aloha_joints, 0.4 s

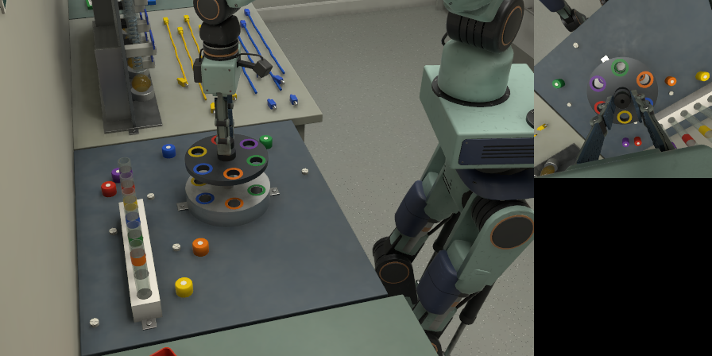R joints -46 46 -56 104 46 56 157, 516 48 156, 0 0 -100, 12 99 0, 36. Torso joints 421. Camera 463 1125 853, -2 -80 -59, -100 3 -1
[-0.804, 0.807, -0.977, 1.809, 0.806, 0.984, 2.739, 0.26, 0.421]

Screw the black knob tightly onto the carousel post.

[-0.778, 0.793, -0.942, 1.806, 0.788, 0.974, 2.627, 0.30, 0.421]
